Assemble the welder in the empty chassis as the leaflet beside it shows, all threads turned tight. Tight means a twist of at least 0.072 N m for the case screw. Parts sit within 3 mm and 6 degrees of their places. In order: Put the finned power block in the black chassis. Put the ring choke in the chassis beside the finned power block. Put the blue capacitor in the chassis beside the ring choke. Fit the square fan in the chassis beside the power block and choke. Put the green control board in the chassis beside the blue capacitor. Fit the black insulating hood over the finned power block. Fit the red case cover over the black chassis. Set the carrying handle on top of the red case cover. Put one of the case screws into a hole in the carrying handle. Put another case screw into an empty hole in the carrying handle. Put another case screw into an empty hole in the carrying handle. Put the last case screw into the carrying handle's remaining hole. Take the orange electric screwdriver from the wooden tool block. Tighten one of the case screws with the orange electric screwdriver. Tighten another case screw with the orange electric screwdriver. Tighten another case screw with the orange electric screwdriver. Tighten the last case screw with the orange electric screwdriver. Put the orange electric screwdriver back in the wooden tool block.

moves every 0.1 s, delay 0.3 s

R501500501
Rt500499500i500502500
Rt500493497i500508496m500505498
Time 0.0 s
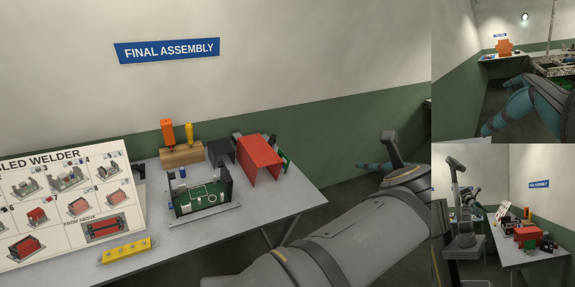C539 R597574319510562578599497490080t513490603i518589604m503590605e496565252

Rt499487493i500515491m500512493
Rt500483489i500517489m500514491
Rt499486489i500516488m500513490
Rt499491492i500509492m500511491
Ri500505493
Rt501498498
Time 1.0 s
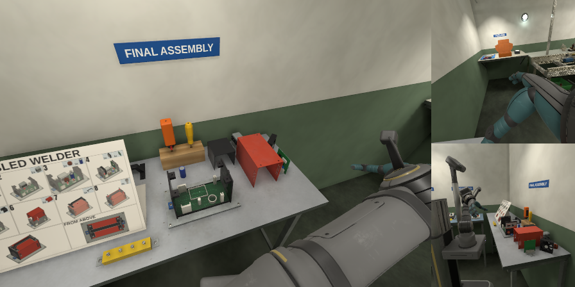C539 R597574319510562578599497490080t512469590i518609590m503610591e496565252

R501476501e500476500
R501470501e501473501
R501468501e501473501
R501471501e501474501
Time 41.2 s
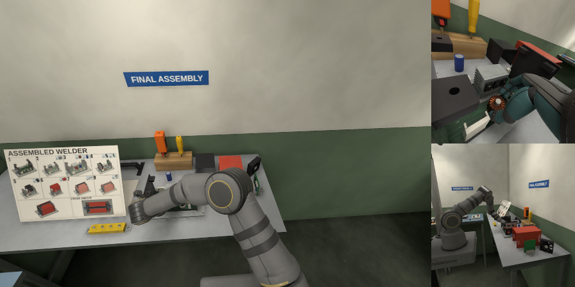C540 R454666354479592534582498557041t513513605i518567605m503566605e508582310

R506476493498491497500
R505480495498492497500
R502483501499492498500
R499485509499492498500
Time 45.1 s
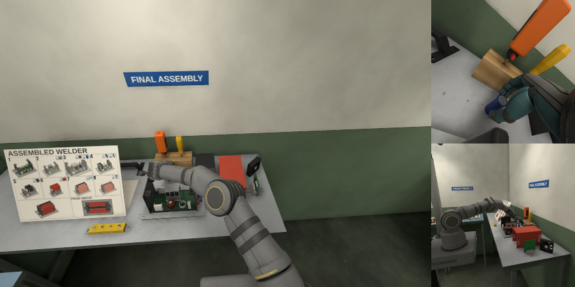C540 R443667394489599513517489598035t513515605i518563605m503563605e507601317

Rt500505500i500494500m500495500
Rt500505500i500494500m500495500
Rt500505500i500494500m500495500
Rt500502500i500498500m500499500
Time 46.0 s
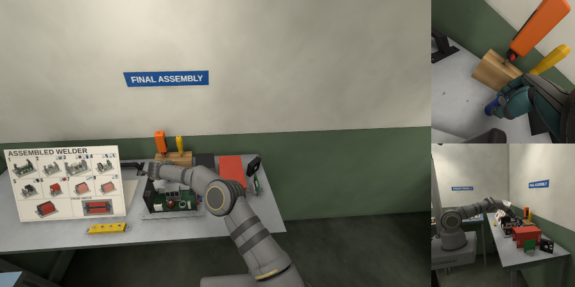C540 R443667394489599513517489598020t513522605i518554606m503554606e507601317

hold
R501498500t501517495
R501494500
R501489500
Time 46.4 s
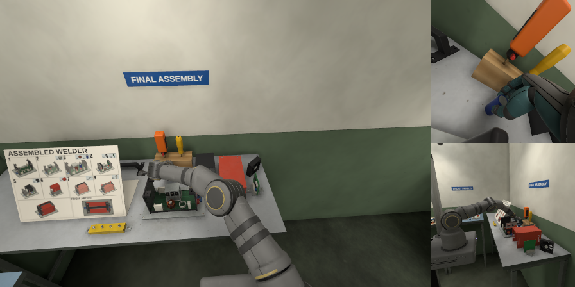C540 R443667394489599513517489598017t513524604i518554605m503554605e507601317

R501486500
R501486500
R501490500
hold
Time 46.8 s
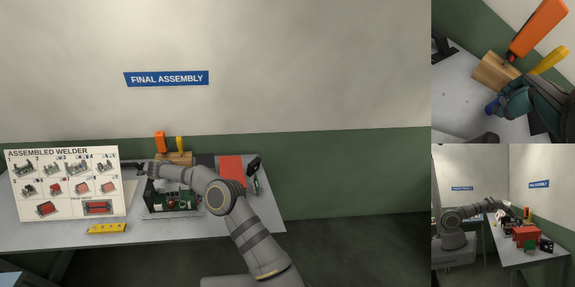C540 R443665394489599513517489598017t513523605i517553605m504554605e507600317

hold
hold
hold
hold
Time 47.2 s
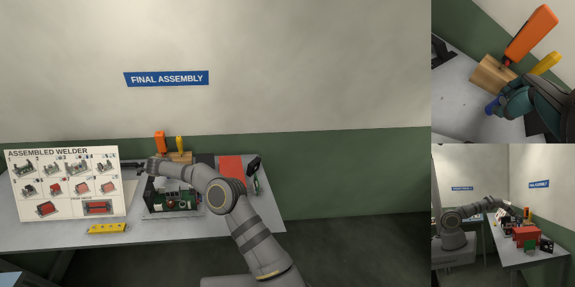C540 R443662394489599513517489598017t513523605i517553605m504554605e507598317

hold
R503491498
R505483494e509487501
R510471487
R515464478
R521459468499501499500
R526460459499503499500
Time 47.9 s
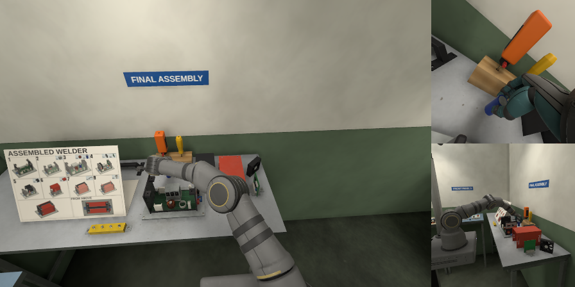C540 R444658393489599513517489598017t513523605i517553605m504554605e508596317

R530467451498506498500
R532477447498509498500e524458475
R531490445498511498500e519466475
R529501447498511498500e514473477
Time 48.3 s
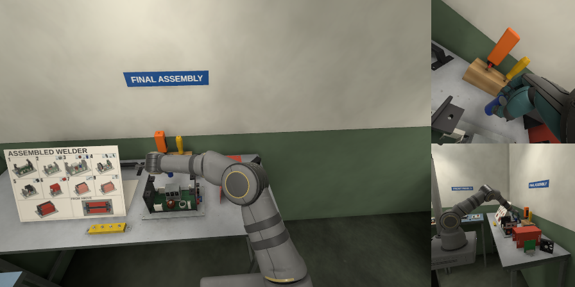C540 R451645381490599513519489598017t513523605i517553605m504554605e517581313

R525510456499508498500e509481482
R519516468
R512526482
R505534492499501500500
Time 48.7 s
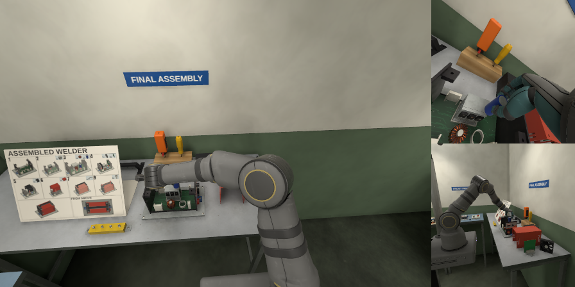C540 R461642362493599512530490595017t513523605i517553605m504554605e525567304

R502535497
R501528500
R501516500
R501507500
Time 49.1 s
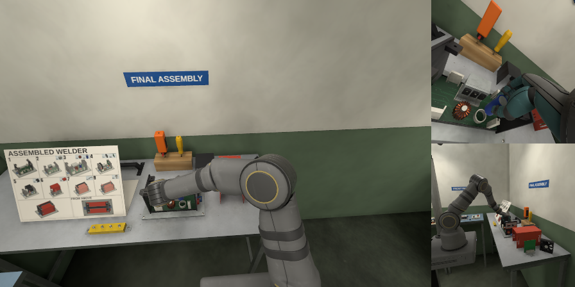C540 R464651356494599512533490594017t513523605i517553605m504554605e525566303

hold
hold
hold
hold
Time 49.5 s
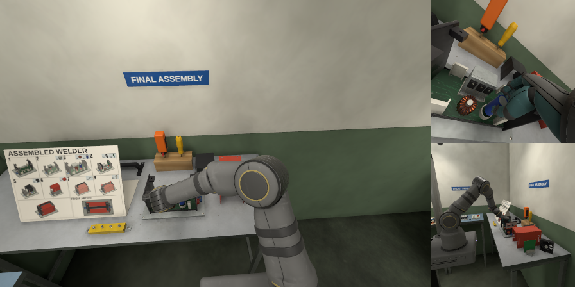C540 R464657356494599512533491594017t513523605i517553605m504554605e523569306

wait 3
R501501500
R501503501
R501504501
R501505501
R501505500
R501505500
R501505500
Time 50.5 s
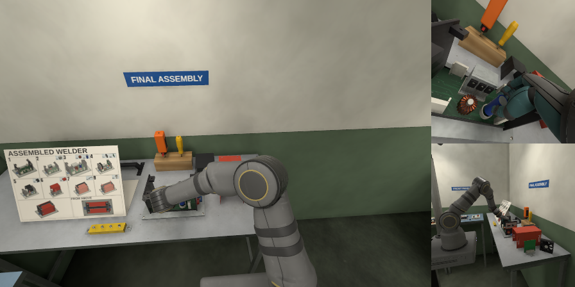C540 R465658356494599512533491594017t513523605i517553605m504554605e523569306

R501505501
R501506501
R501506500
R501506500
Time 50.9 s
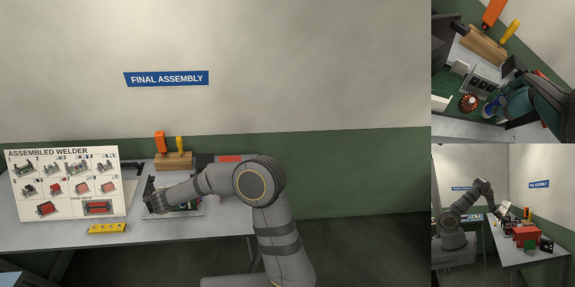C540 R465660356494599512533491594017t513523605i517553605m504554605e522570307

R501505500
R501504500
R501502500500499501500
hold
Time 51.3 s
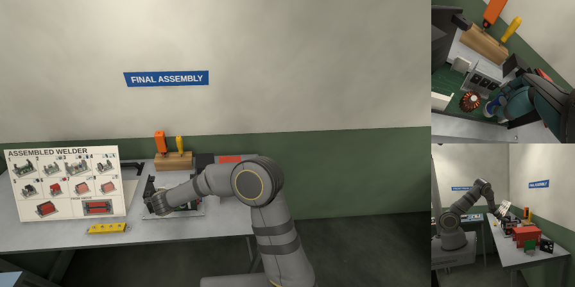C540 R465663356494599512533491594017t513523605i517553605m504554605e521571308

R501500501500500500500
hold
R501500500
R501500500
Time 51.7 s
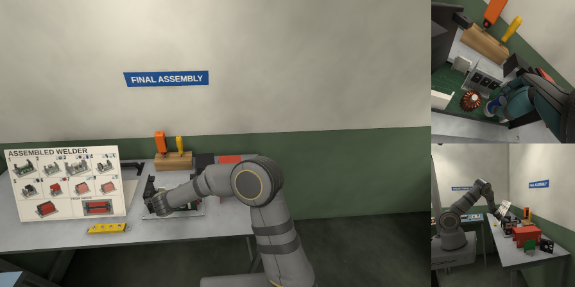C540 R465663356494599512533491594017t513523605i517553605m504554605e521571308

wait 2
Rt500512497i500493498m500495498
Rt500503500i500498500m500499500
Rt500499500i500501500m500501500
Rt500499500i500502500m500502500
Rt500498500i500502500m500502500
Rt500498500i500502500m500503500
Rt500494500i500506500m500507500
Rt500496500m500506500
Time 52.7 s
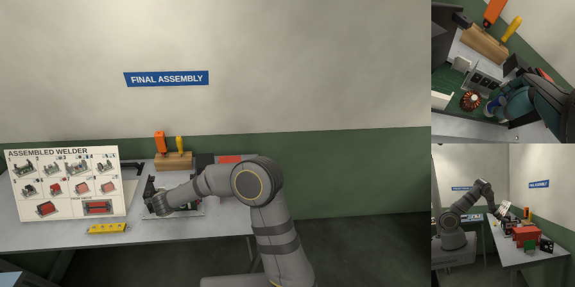C540 R465663356494599512533491594021t513521605i518555606m503555606e521571308

hold
Rm500501500
hold
hold
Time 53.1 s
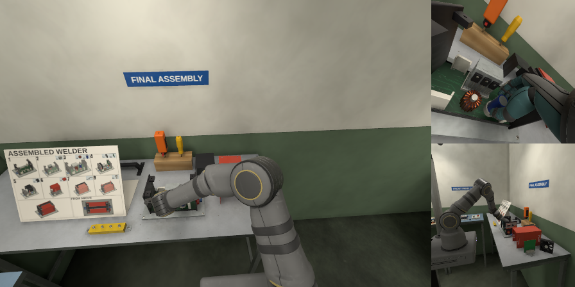C540 R465663356494599512533491594031t513517605i518560606m503561606e521571308

Rt500501500
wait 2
R501493500t500497500i500503500m500502500
R501486499t500491500i500508500m500508500
R502479499t500486500i500513500m500513500
R502476498t500483500i500517500m500516500
R504469499t500482499i500518499m500518499
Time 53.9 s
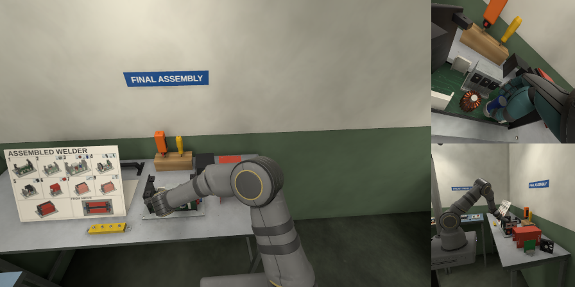C540 R465662356494599512533491594035t512516605i518563606m503563606e521571307

R506462500t500482497i500517497m500518498
R513456504t500485495i500514495m500516496
R522455509t500490496
R533459516t500495497e525479474
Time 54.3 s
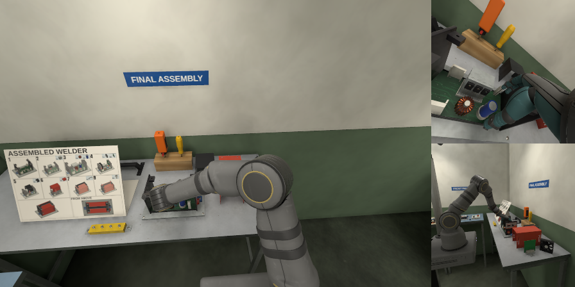C540 R465653355494599512533491594075t512495605i518584606m503583606e524567304

R541465521
R549473525500501501500
R554480527500503502500t501500500
R557487529500507504500t500499500
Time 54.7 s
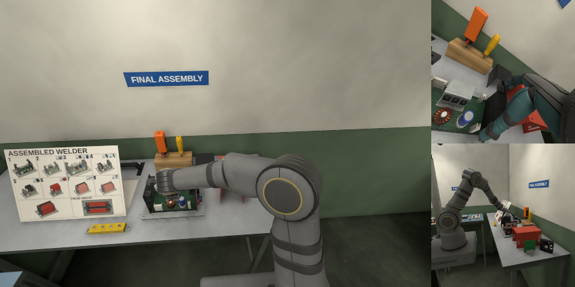C540 R473638359494599512533491594080t513484600i518595601m503596602e530559295

R559492529500511506500
R559497530501514508500
R559500530501514509500t500501500e515501500
R559504531502514509500e517504506
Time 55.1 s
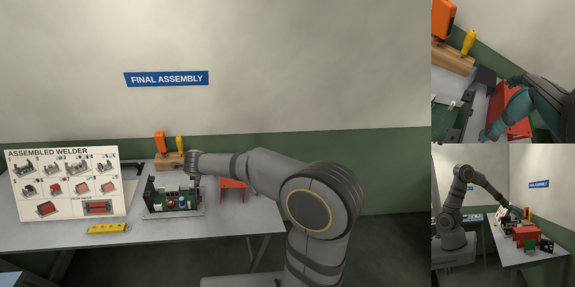C540 R492631368491599512538492592080t513483600i518595601m503596602e537554286

R558507531502514508500
R557511531502514508500
R556514531503514508500
R555518532503513508500
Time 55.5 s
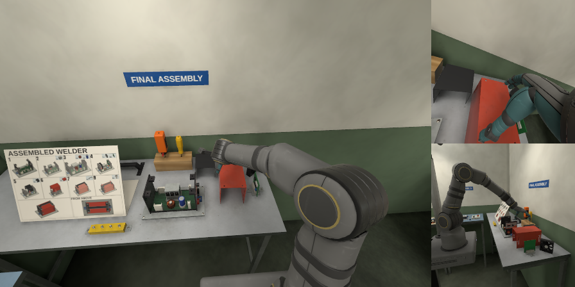C540 R512631379483597516554496584080t513484600i518595601m503596602e542554285

R553520532503512506500
R550524532502508504500
R546527532e523524527
R539529530
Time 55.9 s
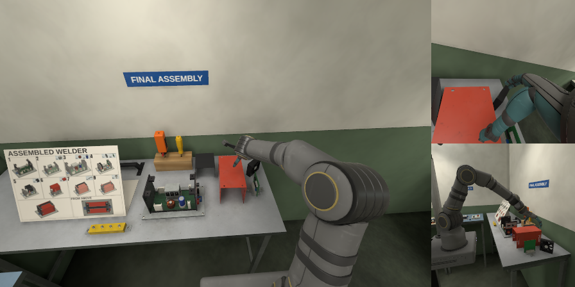C540 R532636390477595522567499574080t513484600i518595601m503596602e548557291

R530528526
R518524518
R508519511
R503511505
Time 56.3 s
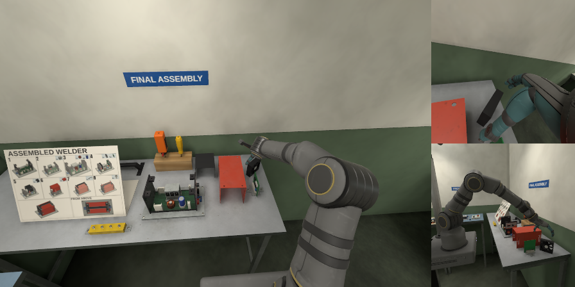C540 R547646401476594524571500571080t513484600i518595601m503596602e556565300

hold
hold
hold
hold
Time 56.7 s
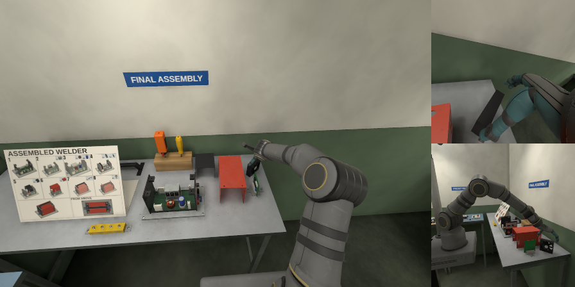C540 R551652405476594524571500571080t513484600i518595601m503596602e558571305

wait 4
R500500500
hold
hold
R500505500
R499510500
R498516501
R498518501500501500500
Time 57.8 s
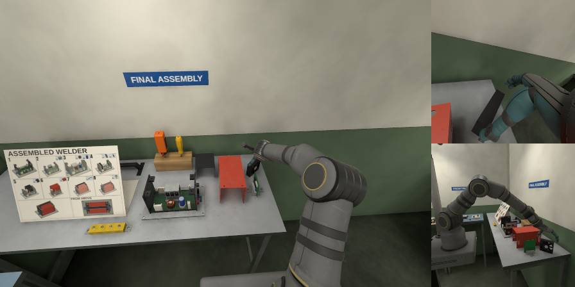C540 R551653405476594524571500571080t513484600i518595601m503596602e558571306

R498517502
R499514501
R499509501
hold
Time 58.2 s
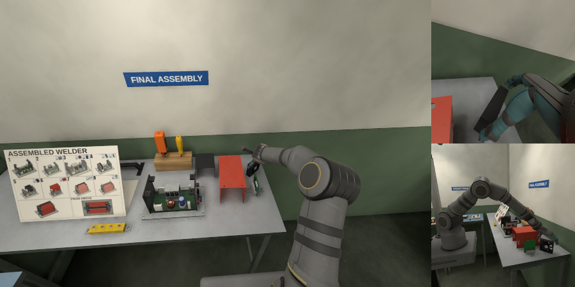C540 R550658405476594525571500570080t513484600i518595601m503596602e557573308

hold
R501500500
Rt500502501i500497502m500497502
Rt500504502i500495503m500495503
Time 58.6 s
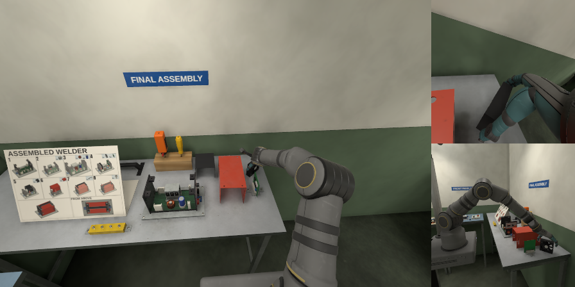C540 R549661405476594525571500570080t513484600i518595601m503596602e556575309

Ri500494503m500495503
Rt500504502i500493503m500494502
Ri500499501m500494501
Rt500502501m500494500
Rt500499500m500495500
Rt500498499m500495500
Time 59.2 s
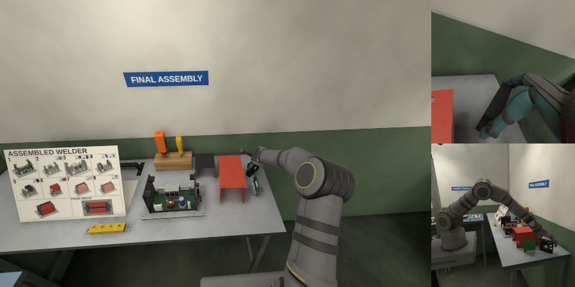C540 R550661405476594525571500570080t513488602i518590604m503590605e556575309

Rm500495500
Rm500495500
Rt500504501i500497501m500499500
Rt500512503i500492502m500498500
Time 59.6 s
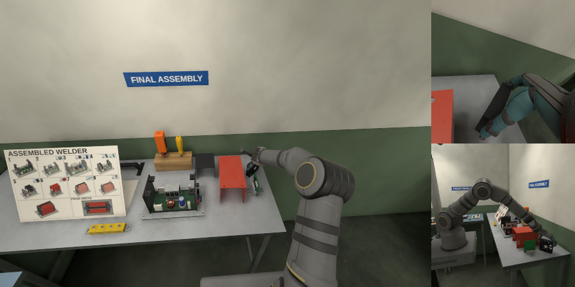C540 R550661405476594525571500570080t513487602i518590604m503584605e556575309

Rt500519504i499489503m500495500
Rt500519504i499489503m500493500
hold
hold
hold
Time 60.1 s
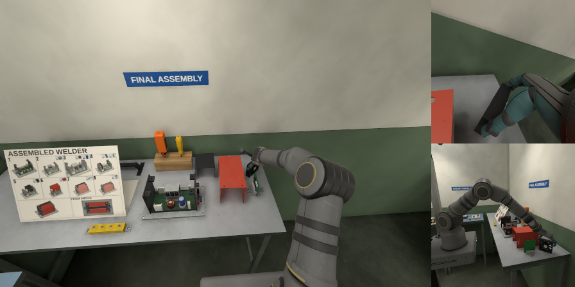C540 R550661405476594525571500570080t513490603i518586605m503581605e556575309

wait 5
R500500500
R500496500
R500491500
R500486500
R500485500
R500490500
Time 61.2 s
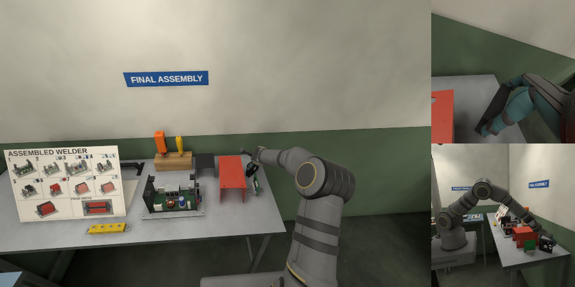C540 R550661405476594524571500570080t512490603i518586605m503581605e556574309

R501495500
hold
hold
hold
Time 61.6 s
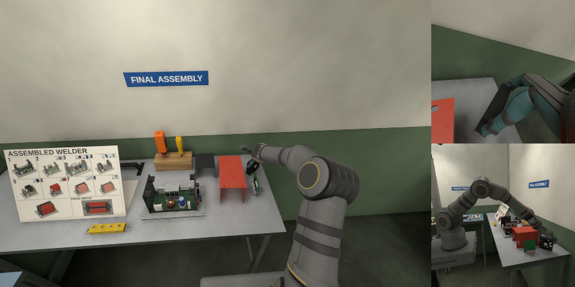C540 R550656405476594525571500570080t512490603i518586605m503581605e556573308

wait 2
R500491500
R500480500
R499464496e505487485
R497454491500498500500e505482478
R492446483500494501500
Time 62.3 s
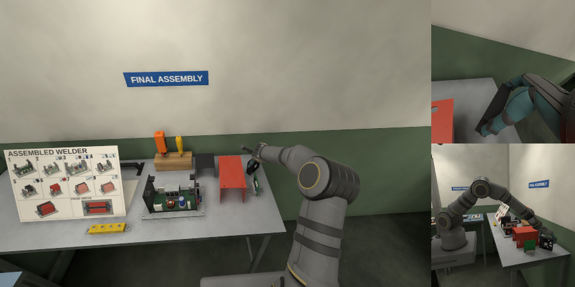C540 R550656405476594525571500570080t512490603i518586605m503581605e557572307

R487444477500489501500
R479448471499485500500
R471454469499482500500
R461462468499480500500
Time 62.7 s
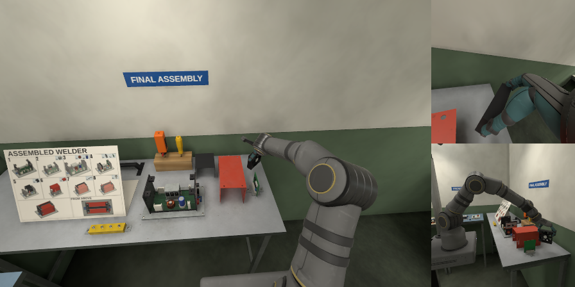C540 R548641402475594524570500572080t512490603i518586605m503581605e558566300

R454469468500480501500e496485469
R447476470500479501500
R442482472499479501500
R438488475499479501500
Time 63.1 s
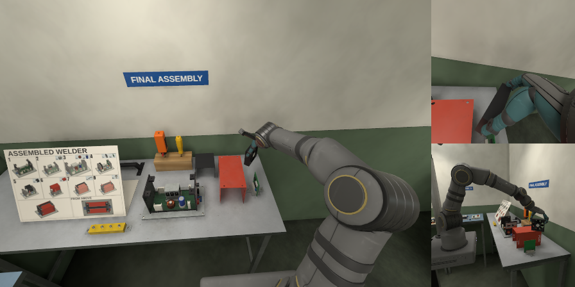C540 R539624392471594518554500584080t512490603i518586605m503581605e556557287

R436493478499479501500
R435497481499479501500
R435500483499479501500e501505515
R435504485499480501500t501517503i500492502m500493501e499507521
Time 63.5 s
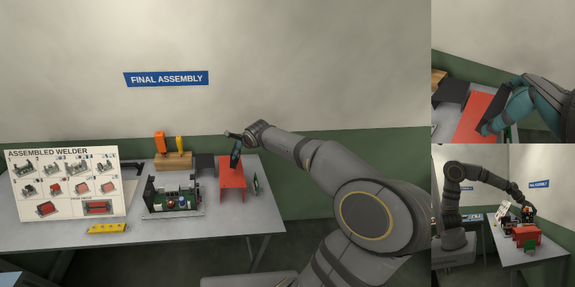C540 R519617382467594510532501595080t512490603i518586605m503581605e554554280

R435507486500482501500e494508524
R435511486500487500500e483506523
R436515486500492500500e474505521
R437518487e468505520
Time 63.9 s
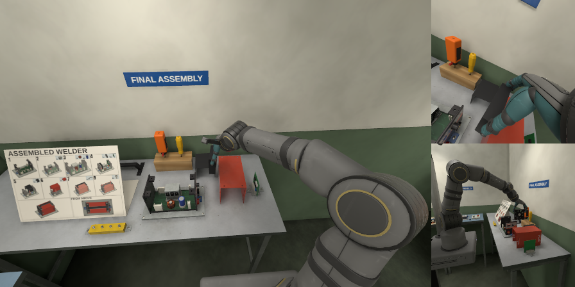C540 R496617375465594501507502600080t512490603i518586605m503581605e554555284

R438521487
R439524486
R441527485
R448529486
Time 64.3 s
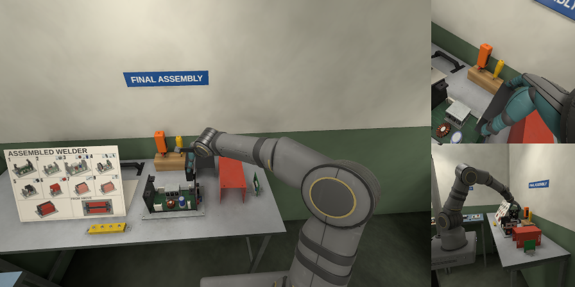C540 R473622370466594496495502600080t513491603i518586605m503581606e546557292

R457531486
R469529488
R479525491e483511511
R488521494
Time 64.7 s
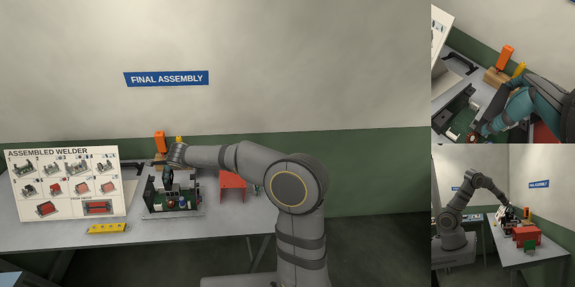C540 R452631366466594496495502600080t513491603i518586605m503581606e533561299

R494518497
R498512498
hold
hold
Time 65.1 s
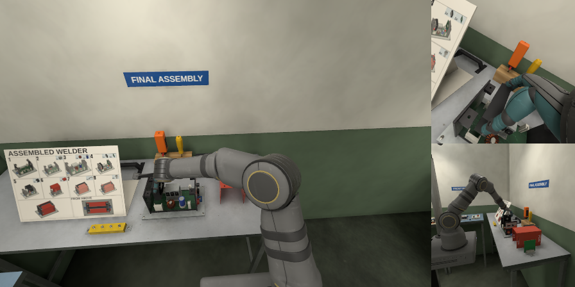C540 R443640362465594496495502600080t513491603i518586605m503581606e526565303

hold
Rt500516503
hold
hold
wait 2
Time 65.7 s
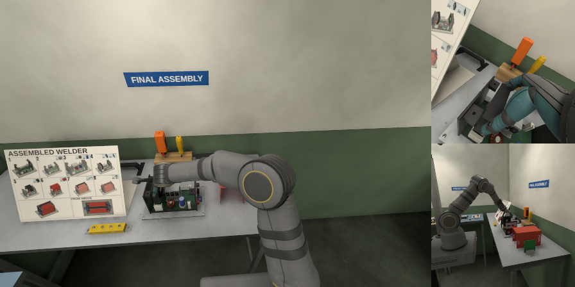C540 R442644362465594496494502600080t513491603i518586605m503581606e524566304

hold
hold
R502499501
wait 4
R500501500
R499503500
R498505500
R499505500
R500505500
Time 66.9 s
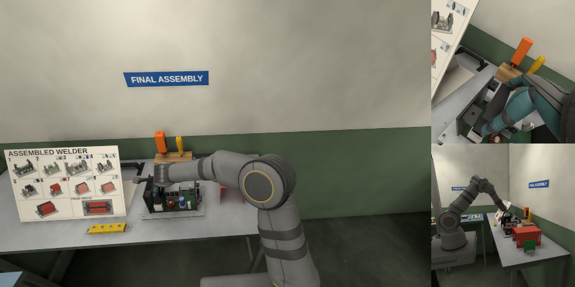C540 R442645362465594496494502600080t513491603i518586605m503581606e525566304

R501505500
R501506500
R501506500
R501506500
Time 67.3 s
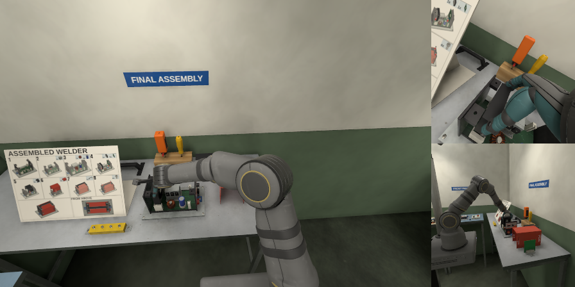C540 R441647362465594496495502600080t513491603i518586605m503581606e524567304

R501505500
R501505500
R501505500
R501506500t499516503
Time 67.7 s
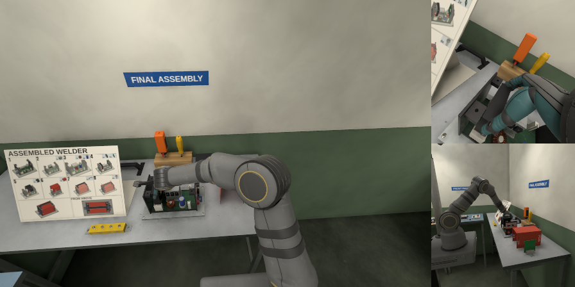C540 R441649362465594496494502600080t513491603i518586605m503581606e523568305

R501505500
R501505501
R501505501
R501506501
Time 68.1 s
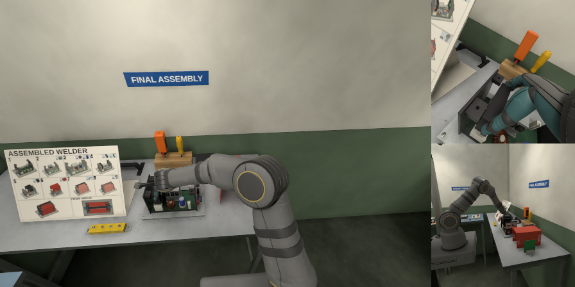C540 R441651362465594496494502600080t512490603i518586605m503581606e522569305

R501506500
R501506500
R501505500
R501505500
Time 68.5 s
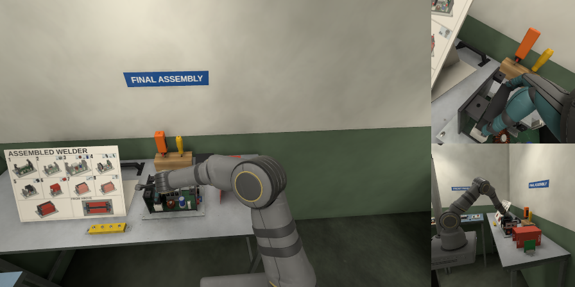C540 R441653362465594496494502600080t512490603i518586605m503581606e521569306

R501505500
R501506500t501516503
R501505500
hold
